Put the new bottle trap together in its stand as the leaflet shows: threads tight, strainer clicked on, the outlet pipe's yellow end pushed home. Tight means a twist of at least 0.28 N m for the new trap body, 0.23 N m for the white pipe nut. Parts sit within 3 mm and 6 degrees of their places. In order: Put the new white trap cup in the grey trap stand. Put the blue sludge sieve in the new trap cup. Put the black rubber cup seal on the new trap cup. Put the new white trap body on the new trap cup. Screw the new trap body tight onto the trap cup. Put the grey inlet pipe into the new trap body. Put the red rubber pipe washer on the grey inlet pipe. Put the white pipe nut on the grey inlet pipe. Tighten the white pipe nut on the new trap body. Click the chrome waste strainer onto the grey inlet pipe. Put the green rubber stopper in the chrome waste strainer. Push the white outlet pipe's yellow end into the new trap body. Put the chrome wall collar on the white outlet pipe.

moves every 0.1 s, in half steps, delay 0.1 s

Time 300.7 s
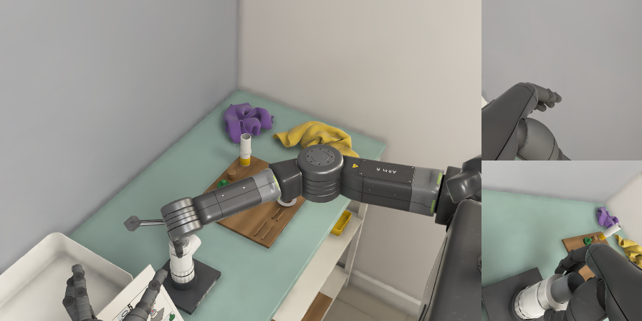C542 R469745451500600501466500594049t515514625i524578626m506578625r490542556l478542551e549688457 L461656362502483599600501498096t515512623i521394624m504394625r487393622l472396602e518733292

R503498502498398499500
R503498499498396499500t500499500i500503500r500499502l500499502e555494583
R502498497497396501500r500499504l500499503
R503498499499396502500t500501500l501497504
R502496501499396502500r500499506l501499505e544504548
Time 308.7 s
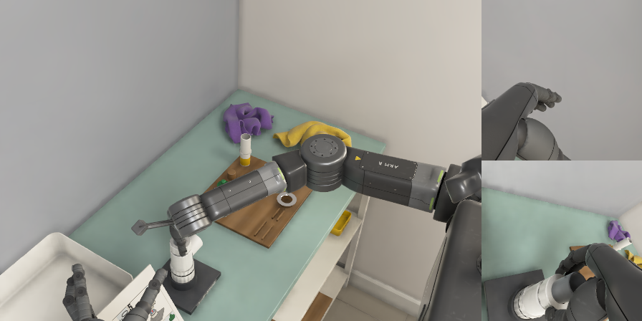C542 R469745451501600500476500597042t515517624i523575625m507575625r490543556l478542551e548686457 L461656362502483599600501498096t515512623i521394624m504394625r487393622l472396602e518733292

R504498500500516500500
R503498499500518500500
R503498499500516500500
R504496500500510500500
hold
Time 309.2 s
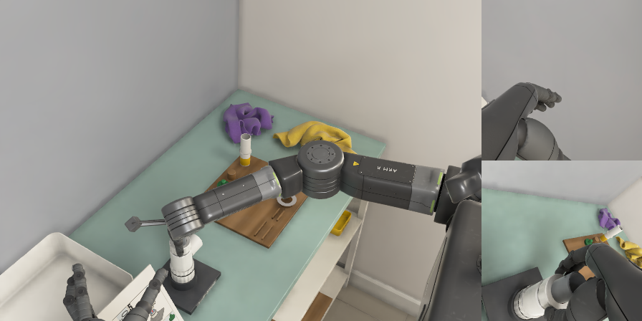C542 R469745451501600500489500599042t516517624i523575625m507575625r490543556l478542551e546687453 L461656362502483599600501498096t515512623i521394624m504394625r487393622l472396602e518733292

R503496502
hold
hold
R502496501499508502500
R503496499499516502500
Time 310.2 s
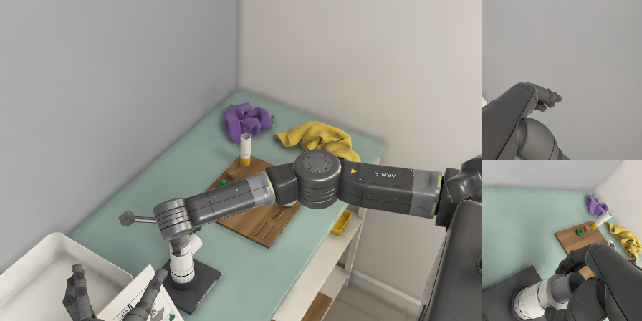C542 R469745451501600500508500600042t516517624i523575625m507575625r490543556l478542551e544688445 L461656362502483599600501498096t515512623i521394624m504394625r487393622l472396602e518733292

R504496500500520500500
R504496500500520500500
R504496500500518500500
hold
R504496500499504502500
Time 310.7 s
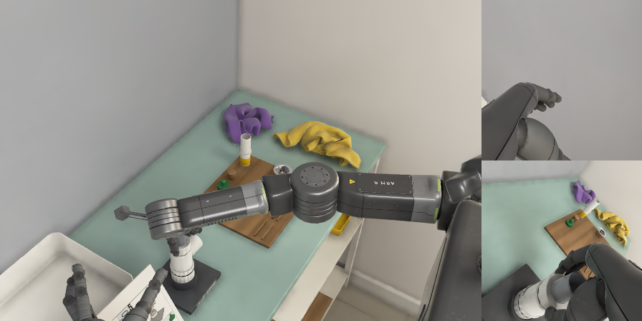C542 R469745451501600500522500598042t515517624i523575625m507575625r490543556l478542551e542688436 L461656362502483599600501498096t515512623i521394624m504394625r487393622l472396602e518733292

hold
hold
R504496500500502500500
hold
hold
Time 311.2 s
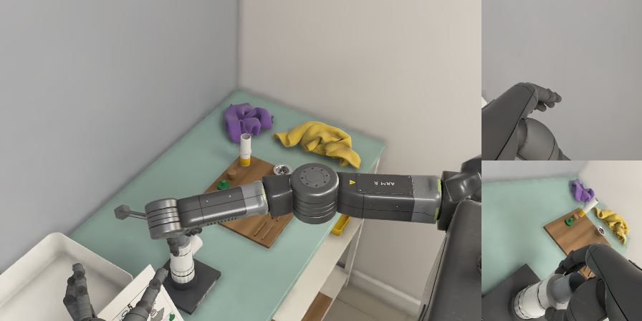C542 R469745451500600500523500597042t514517624i523575625m507575625r490543556l478542551e542688436 L461656362502483599600501498096t515512623i521394624m504394625r487393622l472396602e518733292

hold
hold
hold
hold
R506496501
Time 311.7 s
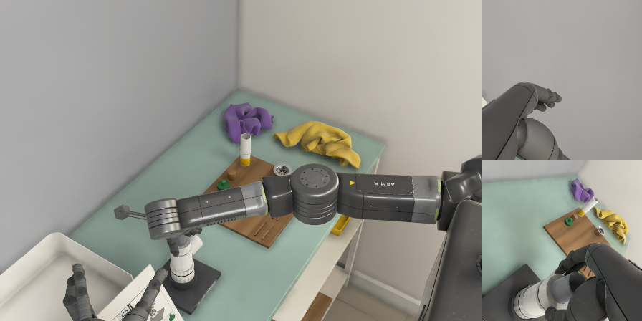C542 R469745451500600500523500597042t514517624i523575625m507575625r490543556l478542551e542688436 L461656362502483599600501498096t515512623i521394624m504394625r487393622l472396602e518733292

hold
hold
hold
Rt502514498i499493499m499493498
R504496500499498502500t501500500i500499500m500499500
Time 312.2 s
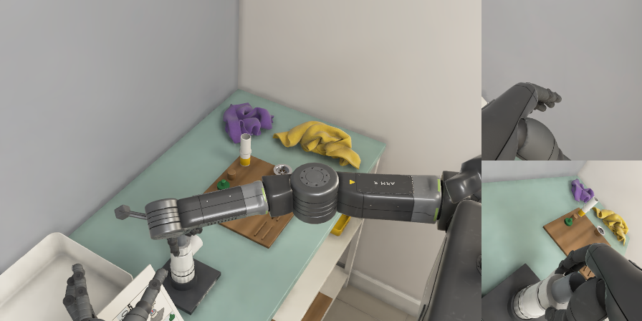C542 R469745451500600500523500597043t514517624i523575625m507575625r490543556l478542551e542688437 L461656362502483599600501498096t515512623i521394624m504394625r487393622l472396602e518733292

R504496500499496502500t500499500i500501500m500501500
R503496502500490500500t500499500i500502500m500502500
R503496502500470500500t500499500i500502500m500502500
R503496502500446500500t500498500i500503500m500503500e524488585
R505498503500432500500t500497500i500504500m500504500r500499502l500499503
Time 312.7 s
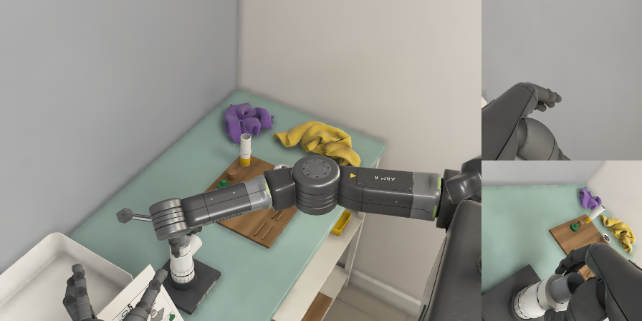C542 R469745451500600500502500600049t514514625i524578626m507578625r490543556l478542551e545687448 L461656361502483599600501498096t515512623i521394624m504394625r487393622l472396602e518733292

R503498502500418500500r500498506
R502500501497400501500t501499500r500499505l501498506e547488599
R502498501497388501500t501501500
R503498499498384499500r500500502l500500503
R503496499499384502500r500500502l500500502e558498575
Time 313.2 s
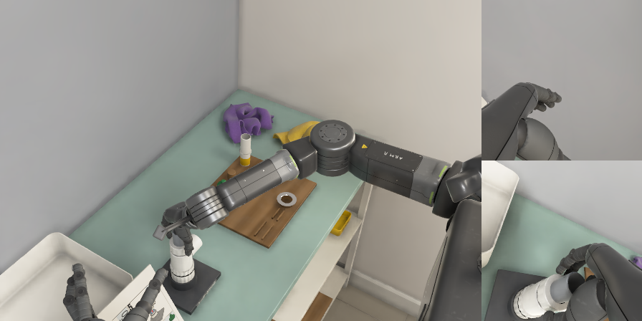C542 R469745451501600500419501559053t515513625i524581626m507581625r490541563l479540557e557685472 L461656362502483599600502498096t515512623i521394624m504394625r487393622l472396602e518733292

R503496499499384502500r500500502l500500502
R502496501499394502500r500500502e541494544
R500498500497410501500
R499496502497422501500r500499501l500499501
R499496502498444503500r500499501
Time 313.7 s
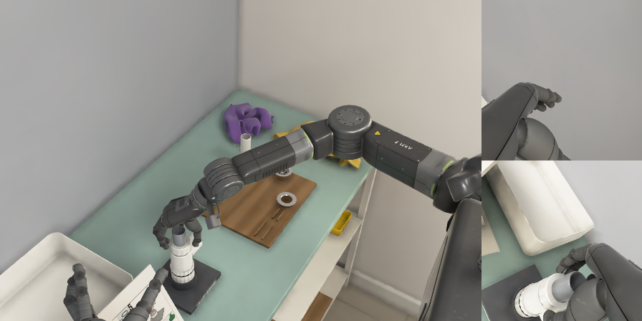C542 R469745450501600501401501486053t515513625i524581626m507581625r490541565l478539559e566685482 L461656362502483599600501498096t515512623i521394624m504394625r487393622l472396602e518733292

R502498501498472503500
hold
R502496501
hold
R502498501500502500500t500504500i500496500m500496500
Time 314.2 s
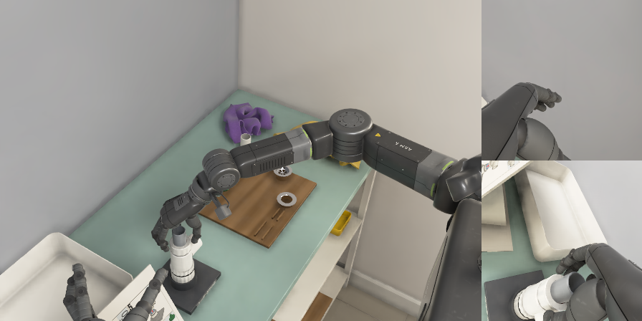C542 R469744450500600500403500474053t515513625i524581626m507581625r490540566l478539560e566687482 L461656362502483599600501498096t515512623i521394624m504394625r487393622l472396602e518733292

Rt500505500i500495500m500495500
R503498502501502498500t500505500i500495500m500495500
R503498499500502500500t499500500i500495500m500495500
R503498499500504500500t500502500i500498500m499499500
R503498499500504500500t501515498i499494499m499494498r500500499l501501498
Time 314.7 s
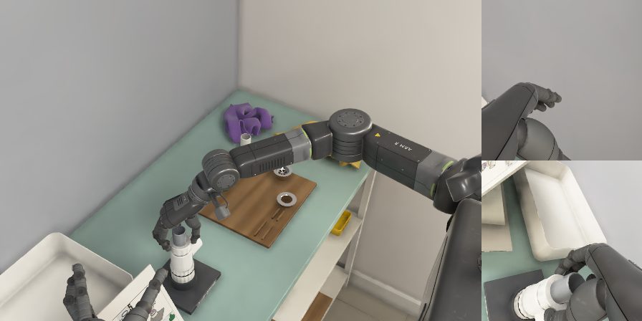C542 R469745450500600500403500476046t515515625i524575626m507576626r490540566l478539560e566687482 L461656362502483599600501498096t515512623i521394624m504394625r487393622l472396602e518733292

R503498502500508500500t502527494i499490498m499490497r500500497
R503498502500516500500t503531492i499486497m500487496l501500497
R503496502500526500500m500486496r500500497l501500497e500484500
R502496501500530500500t504531491i498483496m500484495r500500497
R502496501500530500500t505531491r500500497l500500498
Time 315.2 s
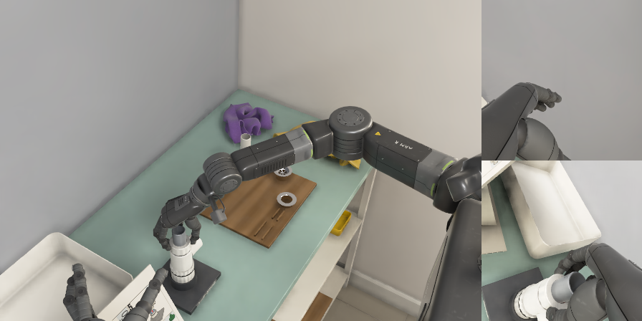C542 R469745450501600500400501491042t513518624i525575625m506576625r490540561l479539556e566685482 L461656362502483599600501498096t515512623i521394624m504394625r487393622l472396602e519733292

R502496501500530500500t506531491r500500497l500500498
R503496502500528500500
R503496502500522500500t509531491r500501497l500501498
R503496502500516500500
R502496501502512501500
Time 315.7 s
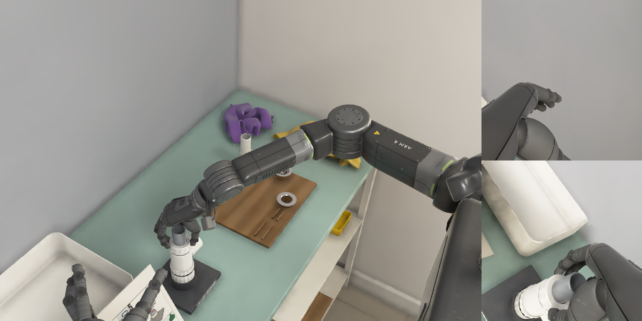C542 R469745450501600499401501511042t511518624i525574625m507576625r490541557l479540553e565684481 L461656362502483599600501498096t515512623i521394624m504394625r487393622l472396602e519733292

R502496501502512501500t511531491m499483495r499501499l500501499
R504498500500498500500
Rt512532491r500501499l500501499
R503498502498496499500
hold
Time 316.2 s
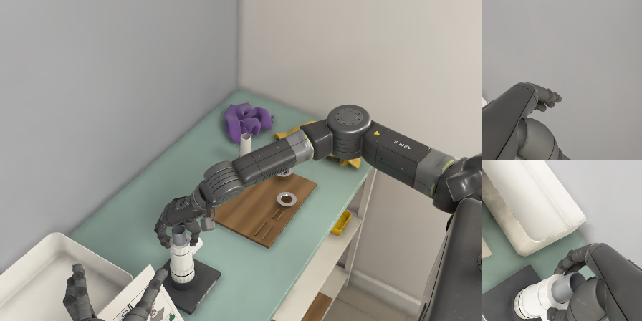C542 R469745450500600500401500511042t512518624i525574625m507576625r490542556l478542551e565684481 L461656362502483599600501498096t515512623i521394624m504394625r487393622l472396602e519733292

hold
Rt506518497i498491499m499491498
Rt501502500i500499500m500499500
Rt500499500i500501500m500501500
Rt500499500i500501500m500501500
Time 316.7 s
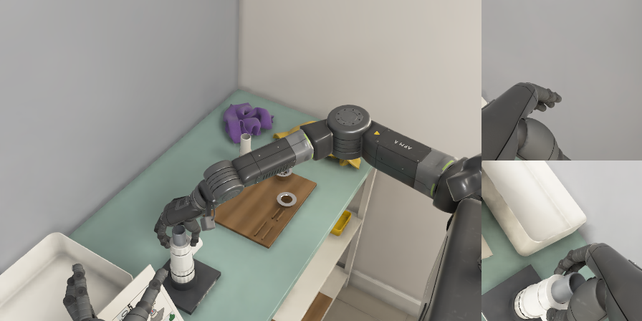C542 R469745450501600499401501511046t512516624i525576626m507577626r490542556l478542551e565684481 L461656362502483599600501498096t515512623i521394624m504394625r487393622l472396602e519733292

Rt501499500i500502500m500502500
Rt501498500i500502500m500502500
Rt502493500i499507500m500507500r500499502l500499501
Rt502495500i499506500m499505500r500498506l500499503
Rt502498500i499503500m499502500l500499503
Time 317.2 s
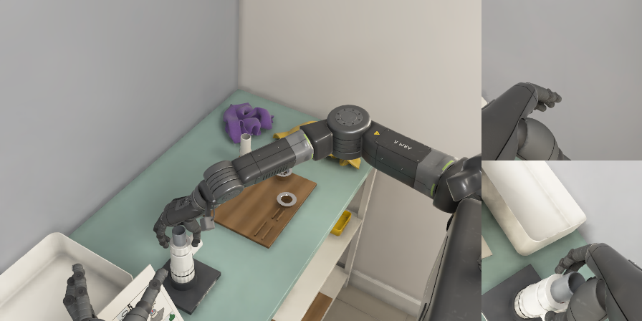C542 R469745451501600499401501512057t513510624i525582626m507583626r490541559l478541553e565684481 L461656362502483599600501498096t515512623i521394624m504394625r487393622l472396602e519733292

Rl501499506
Rr500500502
R502498501r500500502l501499504
Rr500500502
Rr500500502
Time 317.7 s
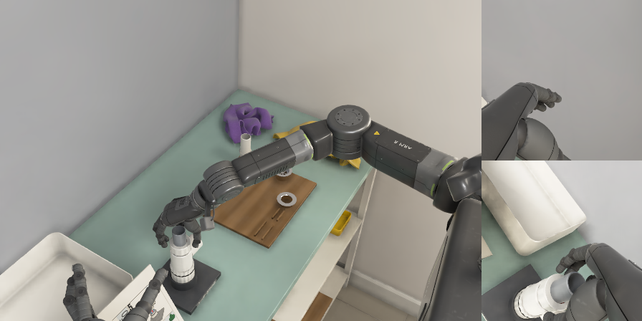C542 R469745451501600499401501512057t515511624i524582626m506583626r490540564l479539559e565684481 L461656362502483599600501498096t515512623i521394624m504394625r487393622l472396602e519733292

Rr500500502
R502498501
hold
R503494499t500495500i499506500m500506500
R503484499t500494500i499507500m500507500
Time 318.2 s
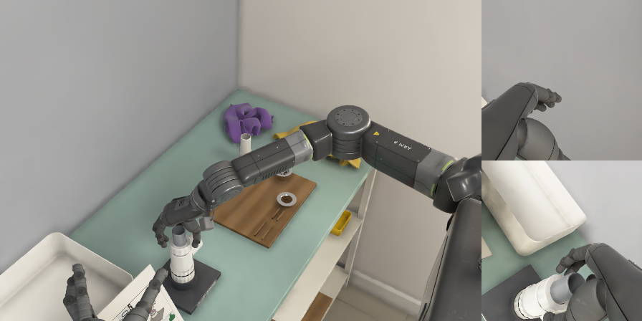C542 R469745450501600499401501512059t515510624i524584626m506584626r490540566l479539559e565684480 L461656362502483599600501498096t515512623i521394624m504394625r487393622l472396602e519733292

R502468501
R503450502i500502500
R509440508499502502500
R516438519497504501500
R528454538495506501500e532476529
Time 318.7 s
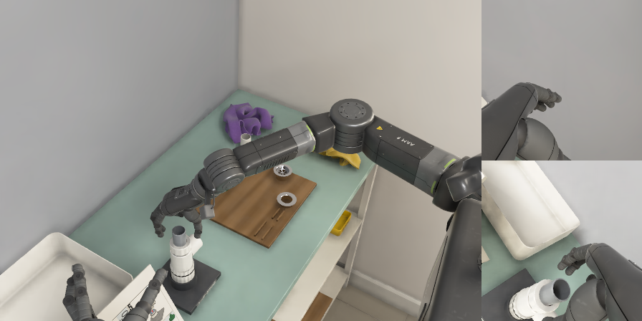C542 R470733452500600499401500513069t515505624i523589626m506589626r490540566l479539559e567679483 L461656362502483599600501498096t515512623i521394624m504394625r487393622l472396602e519733292

R544474559492510502500e550486542
R557496579492514502500e565502551
R567510590490516501500e576512553
R570518596490516501500e582516550
R572518597489518503500e587512546
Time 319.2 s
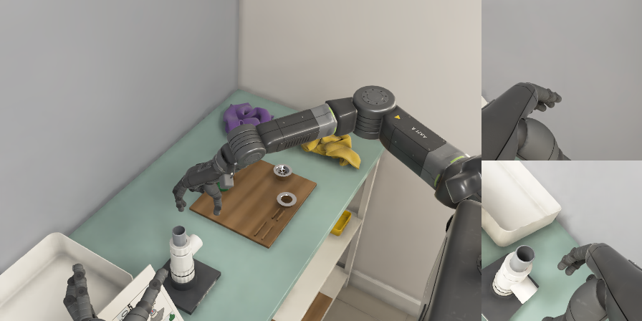C542 R483732471498600492403500524069t515505624i523589626m506589626r490540566l479539559e583679495 L461656362502483599600502498096t515512623i521394624m504394625r487393622l472396602e518733292

R572524597489518503500e588514540
R571526595489518503500e584518532
R567526590489516503500e580516525
R568530593491516504500e581512521
R569532591491516504500
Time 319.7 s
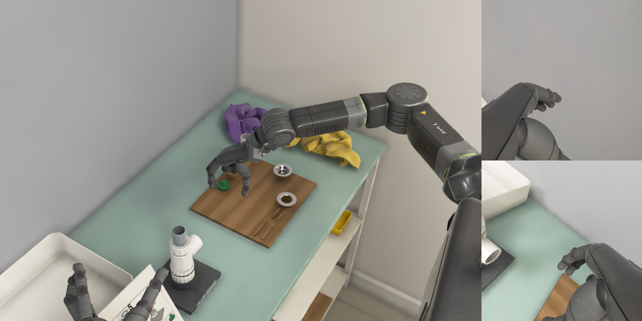C542 R501739494493598483408500539069t515505624i523589626m506589626r490540566l479539559e605683502 L461656362502483599600501498096t515512623i521394624m504394625r487393622l472396602e519733292

R568530593490518505500
R566532592490518505500
R569532591490518505500
R569534591492518505500
R567536590492516505500
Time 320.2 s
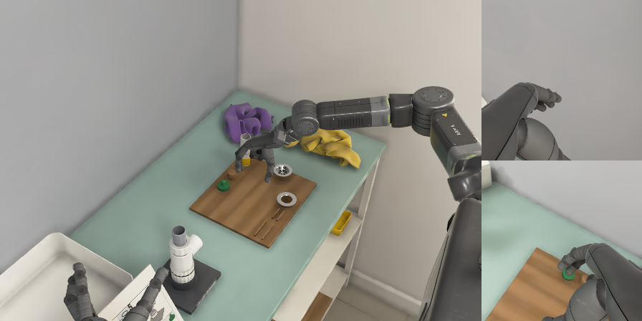C542 R519749520485596476416500554069t515505624i523589626m506589626r490540566l479539559e621686504 L461656362502483599600502498096t515512623i521394624m504394625r487393622l472396602e518733292

R565538589491516506500e538508500
R566542587491518506500
R565542586491518506500
R566544587491518506500
R562542582493516508500
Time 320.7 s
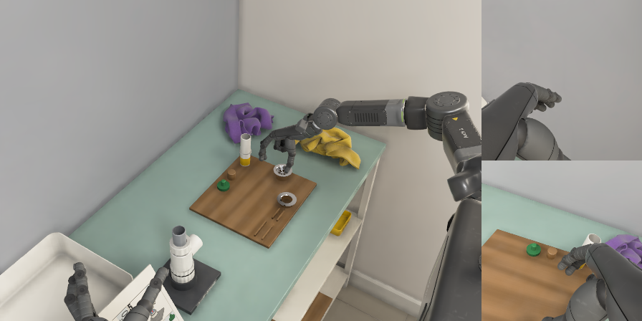C542 R533759540477593471423501564069t515505624i523589626m506589626r490540566l479539559e629690504 L461656362502483599600502498096t515512623i521394624m504394625r487393622l472396602e518733292

R558538575494516506500
R544530559494512506500
R528518538497508505500
R516510519
hold
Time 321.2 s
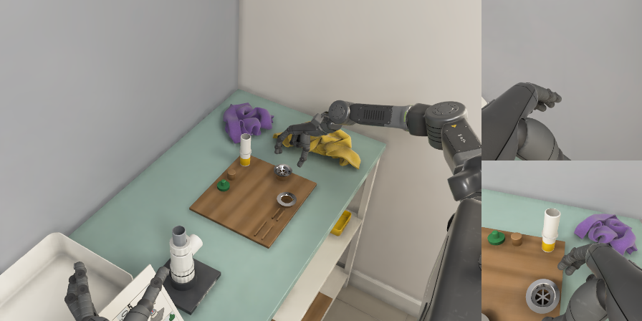C542 R543766554470590470430500571069t515505624i523589626m506589626r490540566l479539559e630696503 L461656362502483599600502498096t515512623i521394624m504394625r487393622l472396602e518733292

hold
hold
hold
hold
R499498497
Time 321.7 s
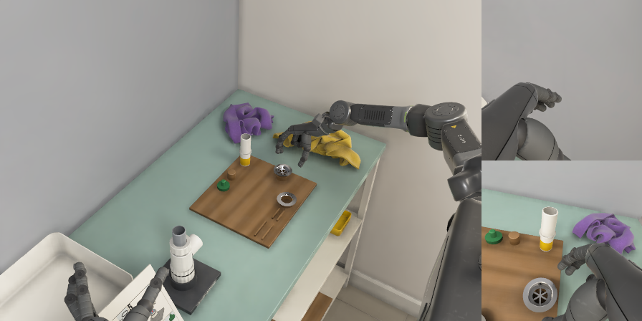C542 R543766554470591470430500571069t515505624i523589626m506589626r490540566l479539559e630696503 L461656362502483599600502498096t515512623i521394624m504394625r487393622l472396602e518733292

R498498496
hold
hold
hold
Rt501499500i500501500m500499500
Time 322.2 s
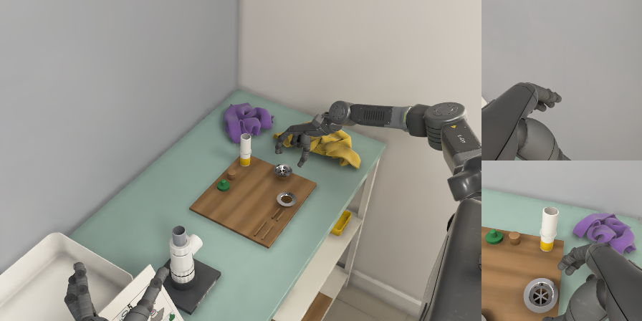C542 R543766553470591470430500571069t515505624i523589626m506589626r490540566l479539559e629696503 L461656362502483599600502498096t515512623i521394624m504394625r487393622l472396602e518733292

Rt500495500i498505500m499487497
Rt500490500i495511500m499465480
Rt500486499i493513498m500460462
Rt500488499i494510498m500472459
hold
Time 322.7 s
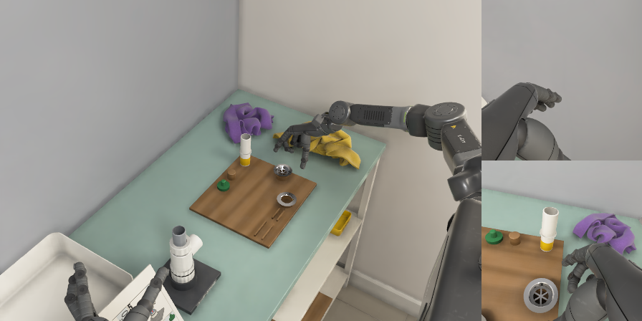C542 R543766553470591470430500571069t515490624i516604624m505546588r490540566l479539559e629696503 L461656362502483599600502498096t515512623i521394624m504394625r487393622l472396602e518733292

hold
Rm501499494
Rm501500495
Rt500511502i500489502
R499502497t501516502i500484502
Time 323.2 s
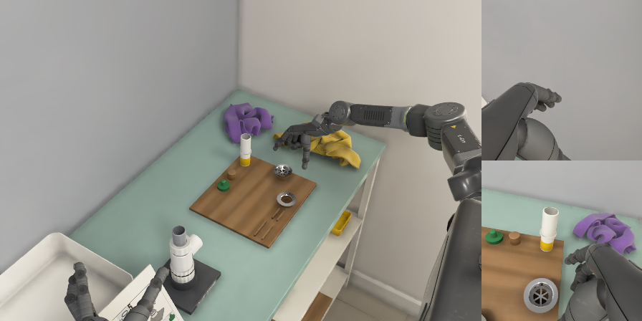C542 R543766554470591470430500571067t515490623i515603624m506543574r490540566l479539559e629696503 L461656362502483599600502498096t515512623i521394624m504394625r487393622l472396602e518733292

R496508495t500511502i500490502
R492516493t500501500i500499500
R491522492t500502500i500497500
R488530488i500498499
R485536486i500497500
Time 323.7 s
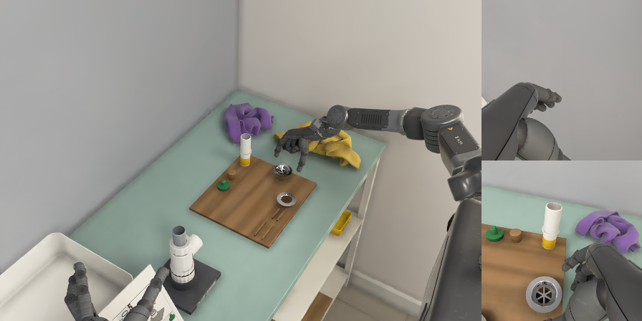C542 R541771552470591470430500571050t515502625i515590626m507543574r490540566l479539559e627698502 L461656362502483599600502498096t515512623i521394624m504394625r487393622l472396602e518733292

R485538486t500506500i500495500
R487534487t501517500i501483500m500500497r500501498l500500498e480514495
R490524489t500500499i500501500m500500501r499500500l500500501
R494514494m500500501l500500501
Rr500500501l500500501
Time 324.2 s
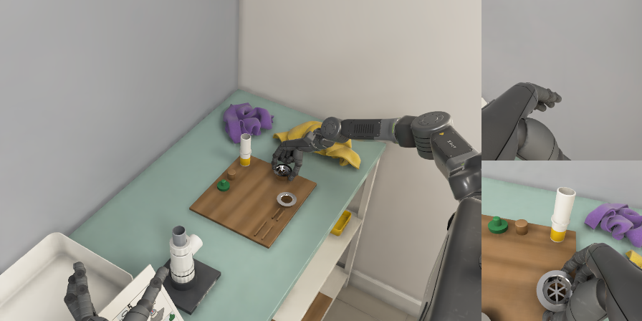C542 R538779550470591470430500571042t516507624i515587626m507543574r490540565l479539560e623702501 L461656362502483599600502498096t515512623i521394624m504394625r487393622l472396602e519733292

hold
hold
Rt500508501i500497500
Rt500507501
Rt500506500i500496499
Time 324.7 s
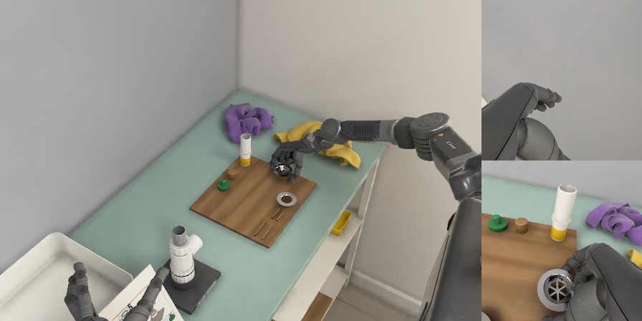C542 R538780550470591470430500571040t515510625i515587626m507543574r490540566l479539560e623703501 L461656362502483599600502498096t515512623i521394624m504394625r487393622l472396602e519733292

Rt500503500i500496500
Rt500503500i500495500
Rt500503500i500495500
Rt500503500i500495500
Rt500503500i500495500
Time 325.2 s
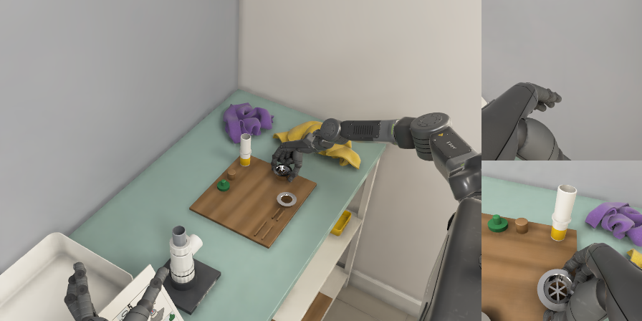C542 R538780550470591470430500571032t515514624i515580625m507543574r490540566l479539560e623703501 L461656362502483599600502498096t515512623i521394624m504394625r487393622l472396602e519733292

Rt500503500i500495500
Rt500504500i500495500
Rt500504500i500495500
Rt500504500i500495500
Rt499500500i499500500
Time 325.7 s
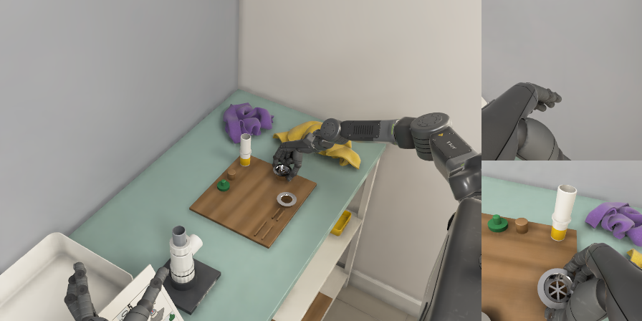C542 R538780550470591470430500571025t515518625i515573626m507543574r490540566l479539560e623703501 L461656362502483599600502498096t515512623i521394624m504394625r487393622l472396602e519733292

Rt501511498i501490498m500500499r500500499l500500499
Rt502523494i503479494m500500497r500500497l500500497
Rt503531491i504470490l501500497
Rm500500497r500500497
Rt502529491m500500497r500500497l501501497
